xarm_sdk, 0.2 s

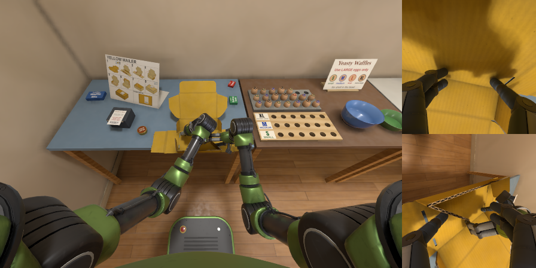R 524 -57 888, 16 72 -67, -14 69 71, 76, tips 0 -47 145, 12 46 147, -12 46 146. L 619 46 842, 45 2 -89, -16 99 -6, 76, tips 0 47 145, 12 -46 147, -12 -46 147. Base. Camera 101 -1 1575, 57 0 -82, 0 -100 0
right.set_servo_cartesian([523.6, -57.5, 888.3, 133.2, 12.2, 178.4])
right.set_gripper_position(514)
right.move_thumb(0.0, -47.4, 145.5)
right.move_index(11.5, 45.7, 146.7)
right.move_middle(-11.5, 46.0, 146.5)
left.set_servo_cartesian([618.7, 46.5, 842.3, -176.3, 26.7, -169.4])
left.set_gripper_position(515)
left.move_thumb(0.0, 47.4, 145.5)
left.move_index(11.5, -45.8, 146.8)
left.move_middle(-11.5, -46.4, 146.8)
base.move(0.0, 0.0, 0.0)

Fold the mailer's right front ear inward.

right.set_servo_cartesian([500.5, -39.3, 876.1, 134.6, 14.3, 189.5])
right.set_gripper_position(511)
right.move_thumb(0.0, -46.8, 145.6)
right.move_index(11.5, 46.2, 146.2)
right.move_middle(-11.5, 46.3, 146.5)
left.set_servo_cartesian([617.2, 48.0, 827.6, -176.0, 25.8, -169.0])
left.set_gripper_position(509)
left.move_thumb(0.0, 46.5, 146.3)
left.move_index(11.5, -46.0, 147.6)
left.move_middle(-11.5, -46.9, 146.9)
base.move(0.1, 0.0, 0.0)
